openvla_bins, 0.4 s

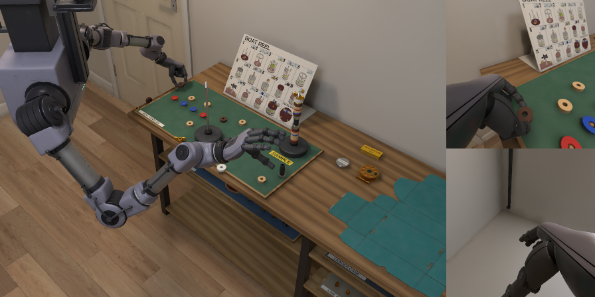R 141 7 1320, 92 36 -15, 15 -69 -71, 96, tips 15 -12 123, 26 105 124, 5 106 125, -16 106 122, -40 102 103. L -206 -319 2382, 23 94 23, -84 32 -43, 14, tips 14 -25 125, 22 -64 126, 5 -45 63, -12 -42 56, -28 -39 51. Base. Camera 1369, -1 -75 -66

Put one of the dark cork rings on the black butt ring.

128 128 128 128 128 128 255 128 128 128 128 128 128 128 128 128 128 128 128 128 128 128 152 112 67 119 142 155 1 128 125 127 128 131 127 128 128 129 128 128 129 128 128 128 128 128 128
